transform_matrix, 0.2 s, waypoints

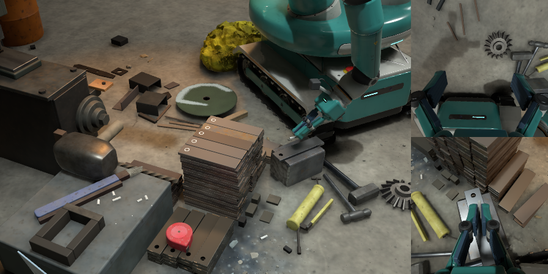R 330 -336 150, -11 -74 -67, -99 14 0, 5. L 571 -39 285, 0 0 -100, 0 -100 0, 96. Camera 1208 -979 929, -74 30 -60, 39 92 -3
right matrix: -0.094 -0.990 -0.109 0.330 -0.659 0.144 -0.739 -0.336 0.747 0.003 -0.665 0.150; gripper: 0.005
left matrix: 1.000 0.000 0.001 0.571 0.000 -1.000 0.000 -0.039 0.001 0.000 -1.000 0.285; gripper: 0.096

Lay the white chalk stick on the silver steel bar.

right matrix: -0.100 -0.989 -0.112 0.329 -0.658 0.151 -0.737 -0.329 0.746 0.000 -0.666 0.138; gripper: 0.000
left matrix: 1.000 0.000 0.000 0.571 0.000 -1.000 0.000 -0.039 0.000 0.000 -1.000 0.285
